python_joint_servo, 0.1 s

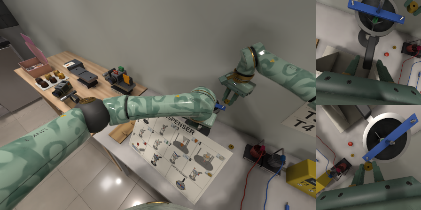R joints 73 46 -69 81 -142 116 -128, 516 -324 1123, 0 0 -100, 86 51 0, 23. L joints 70 -8 -86 83 77 -96 88, 416 -166 1093, 34 -24 -91, -52 -85 3, 50. Torso joints 501. Base. Head 0 47. Camera 104 -1 1538, 68 0 -73, -1 -100 0
right.servo_j([1.271, 0.811, -1.212, 1.408, -2.482, 2.021, -2.229])
right.gripper.move(0.023)
left.servo_j([1.223, -0.133, -1.498, 1.456, 1.339, -1.674, 1.542])
left.gripper.move(0.050)
torso.move(0.501)
base.move(0.000, 0.000, 0.000)
head.move(-0.005, 0.821)

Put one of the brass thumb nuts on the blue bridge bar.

right.servo_j([1.272, 0.812, -1.212, 1.409, -2.482, 2.021, -2.228])
right.gripper.move(0.018)
left.servo_j([1.221, -0.125, -1.495, 1.466, 1.336, -1.667, 1.534])
left.gripper.move(0.019)
